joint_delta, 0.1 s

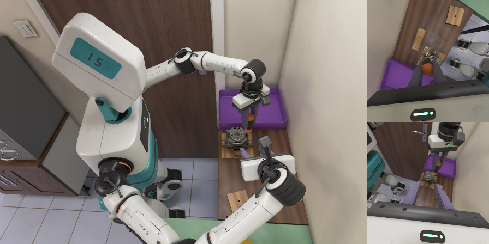R joints 90 50 -57 76 -54 94 -52, 504 -183 324, -1 77 -64, 100 0 0, 50. L joints 110 -1 -94 48 -73 100 -17, 550 8 230, 1 0 -100, -91 -41 -1, 29. Torso joints 279. Base. Camera 347 -581 970, -6 66 -75, 99 -8 -15

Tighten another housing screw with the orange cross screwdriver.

R500499500498500501500500 L489489514478483512236471 B500500500
